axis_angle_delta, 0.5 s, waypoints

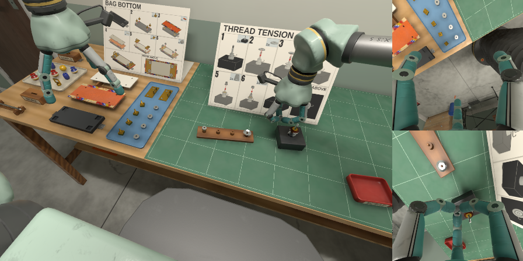R 558 -91 906, 0 0 -100, 67 -74 0, 10, tips 0 -13 132, 11 6 133, -12 6 132. L 360 379 1070, 0 0 -100, 0 -100 0, 142, tips 0 82 147, 71 -41 147, -71 -41 147. Base. Camera 98 26 1331, 60 21 -77, 32 -95 0

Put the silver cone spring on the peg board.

right position: -3.2 15.1 -3.7; rotation: 0.95 -0.10 -0.31 0.1; gripper: 0.0; thumb: 0.0 0.1 -0.1; index: -0.3 -0.1 -0.2; middle: 0.2 -0.1 -0.1
left position: 0.0 0.0 0.0
